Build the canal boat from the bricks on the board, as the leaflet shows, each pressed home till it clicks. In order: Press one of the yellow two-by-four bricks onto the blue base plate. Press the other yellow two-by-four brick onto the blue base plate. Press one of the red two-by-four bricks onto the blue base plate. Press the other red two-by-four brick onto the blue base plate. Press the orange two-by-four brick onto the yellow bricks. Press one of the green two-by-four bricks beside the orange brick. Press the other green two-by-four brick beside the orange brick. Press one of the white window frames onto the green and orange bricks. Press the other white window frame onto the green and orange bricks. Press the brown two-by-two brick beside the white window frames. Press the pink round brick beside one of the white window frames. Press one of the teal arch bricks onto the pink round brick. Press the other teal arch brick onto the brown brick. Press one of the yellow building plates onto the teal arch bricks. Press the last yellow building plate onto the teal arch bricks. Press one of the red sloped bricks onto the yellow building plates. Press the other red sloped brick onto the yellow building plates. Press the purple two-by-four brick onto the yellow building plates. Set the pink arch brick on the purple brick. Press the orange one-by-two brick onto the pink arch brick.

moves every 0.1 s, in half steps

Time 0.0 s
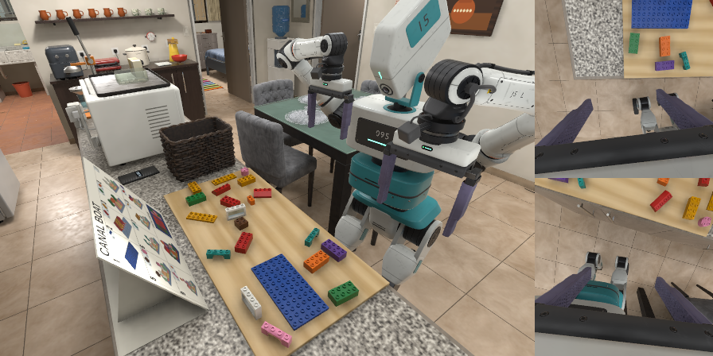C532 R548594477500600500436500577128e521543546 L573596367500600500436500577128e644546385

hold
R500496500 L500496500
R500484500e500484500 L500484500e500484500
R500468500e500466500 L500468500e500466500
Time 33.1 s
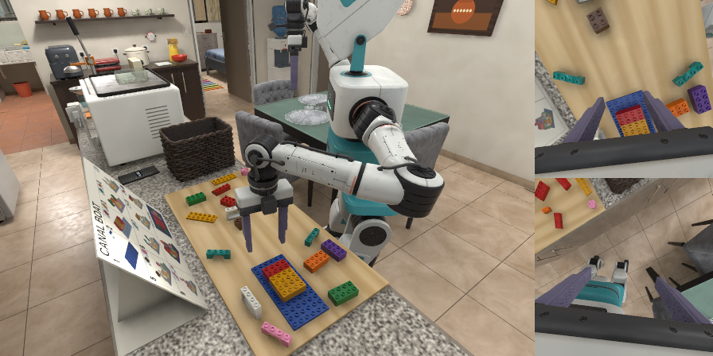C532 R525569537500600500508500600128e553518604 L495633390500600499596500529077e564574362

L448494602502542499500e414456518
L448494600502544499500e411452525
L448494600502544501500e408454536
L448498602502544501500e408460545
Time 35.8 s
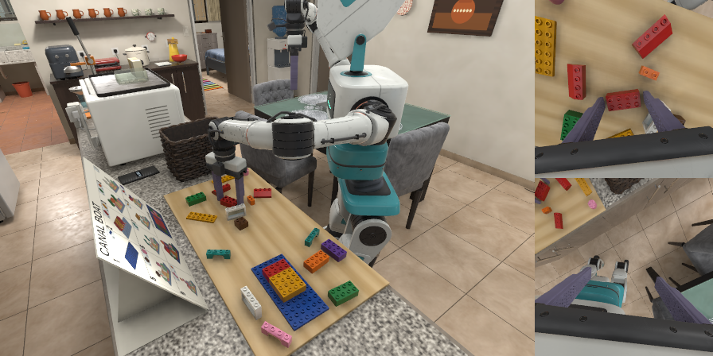C532 R525569537500600500508500600128e553518604 L465645448500600500584500447077e513561392

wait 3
L500500500500500500460
L500500500500500500460
L500500500500500500460
hold
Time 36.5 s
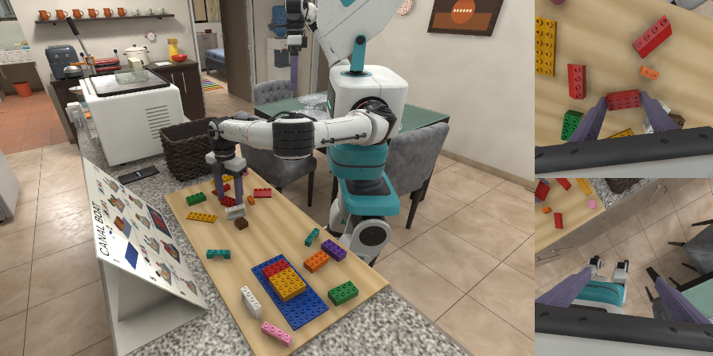C532 R525569537500600500508500600128e553518604 L465644448500600500584500447068e513561392

L500500500500500500460
L501500502500500500490
L501484502500500500490
L500454500500500500490
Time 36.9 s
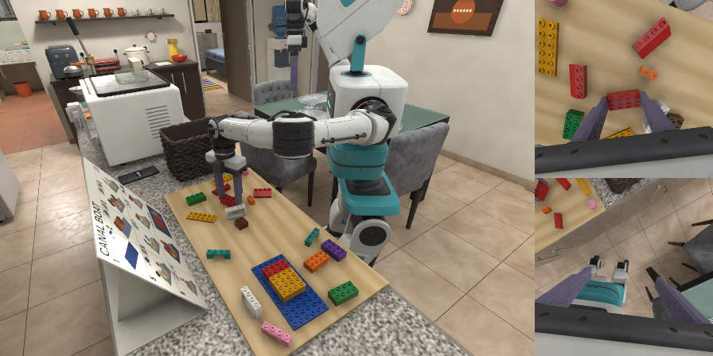C532 R525569537500600500508500600128e553518604 L465642449500600500585500447062e513561392

L508438483500494500500
L523440455500484500500
L539456426500476500500e561488441
L551478404500470500500e577502430
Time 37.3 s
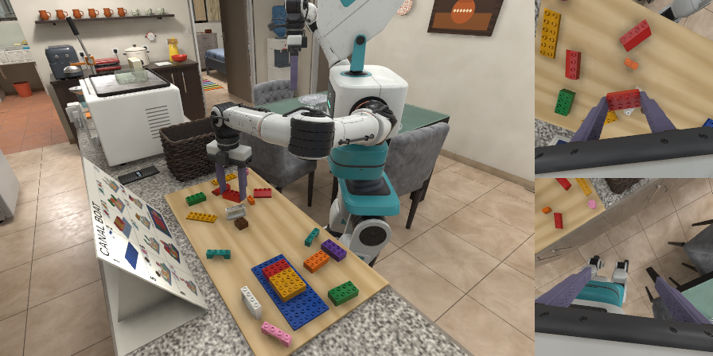C532 R525569537500600500508500600128e553518604 L471630437499600500591501458062e521557384

L557494394499466498500e589518427
L557500394499464498500e591528435
L555502395499464498500e591534445
L557502392499464498500
